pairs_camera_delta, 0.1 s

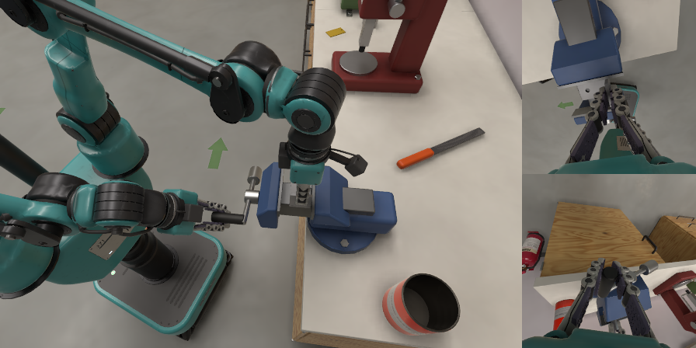R -90 103 645, 51 22 83, 9 -98 20, 20. L 85 44 572, 6 54 84, -13 84 -53, 5. Camera 687, -5 -54 -84

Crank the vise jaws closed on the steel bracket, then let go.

R: position x=+5 y=+28 z=+63 rotation rx=-0.8 ry=-0.4 rz=+0.5 grip=-4 | L: position x=+0 y=+0 z=-1 rotation rx=+0.1 ry=+0.0 rz=+0.0 grip=-5
